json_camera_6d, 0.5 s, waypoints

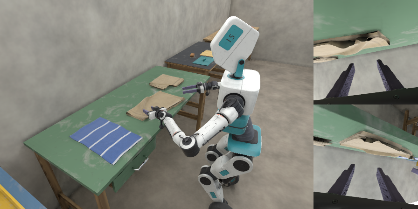R 239 -124 1684, -97 16 18, -8 53 -85, 60. L -63 37 1434, -47 -16 87, -87 28 -42, 60. Base. Camera 1681, -2 -85 -52
{"right": {"position": [0.239, -0.124, 1.684], "rotation": [0.230, 0.836, 0.498, -0.075, 0.525, -0.848], "gripper": 0.060}, "left": {"position": [-0.063, 0.037, 1.434], "rotation": [0.177, 0.946, 0.271, -0.865, 0.281, -0.415], "gripper": 0.060}, "base": [0.000, 0.000, 0.000]}

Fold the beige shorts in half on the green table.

{"right": {"position": [0.199, -0.163, 1.716], "rotation": [0.470, 0.876, 0.111, -0.503, 0.369, -0.782], "gripper": 0.060}, "left": {"position": [-0.067, 0.034, 1.384], "rotation": [0.600, 0.724, 0.341, -0.538, 0.680, -0.498], "gripper": 0.060}, "base": [0.000, 0.000, 0.000]}
